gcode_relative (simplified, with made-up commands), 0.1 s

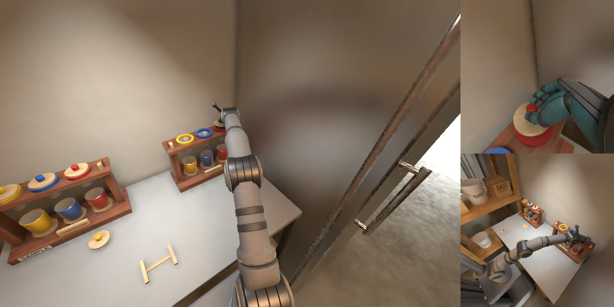R 712 -290 288, 74 20 -65, 26 -96 1, 15, tips 13 24 104, 20 51 105, 6 53 105. Base. Camera 12 111 711, 66 -42 -62, -54 -84 0

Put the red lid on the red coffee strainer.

G91 G1 X-0.3 Y0.2 Z-2.1 A-0.5 B-0.3 C0.0 S0.1
